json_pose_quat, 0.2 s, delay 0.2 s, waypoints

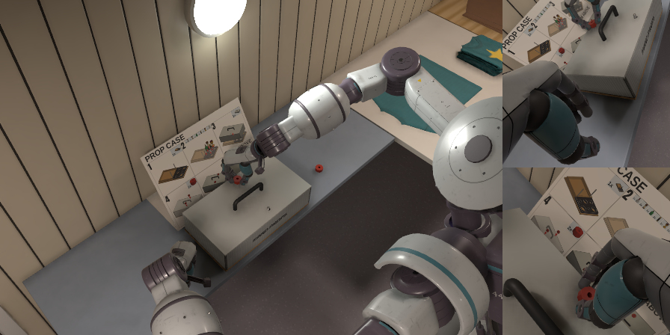R 772 139 935, -1 2 -100, 93 37 -1, 18, tips 20 39 153, 30 76 155, 5 79 155. L 591 492 970, 1 0 -100, -71 70 -1, 34, tips 21 -31 154, 30 -85 155, 6 -86 155. Base. Camera -2 802 2230, 46 -44 -77, -68 -73 0
{"right": {"position": [0.772, 0.139, 0.935], "rotation": [0.010, -0.559, -0.829, -0.003], "gripper": 0.018, "thumb": [0.020, 0.039, 0.153], "index": [0.030, 0.076, 0.155], "middle": [0.005, 0.079, 0.155]}, "left": {"position": [0.591, 0.492, 0.970], "rotation": [0.004, -0.385, 0.923, -0.002], "gripper": 0.034, "thumb": [0.021, -0.031, 0.154], "index": [0.030, -0.085, 0.155], "middle": [0.006, -0.086, 0.155]}, "base": [0.000, 0.000, 0.000]}

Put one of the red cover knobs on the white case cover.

{"right": {"position": [0.772, 0.142, 0.936], "rotation": [0.004, -0.826, -0.563, -0.002], "gripper": 0.004, "thumb": [0.024, 0.061, 0.145], "index": [0.029, 0.062, 0.150], "middle": [0.007, 0.071, 0.151]}, "left": {"position": [0.591, 0.493, 0.970], "rotation": [0.003, -0.388, 0.922, -0.002], "middle": [0.006, -0.085, 0.155]}}
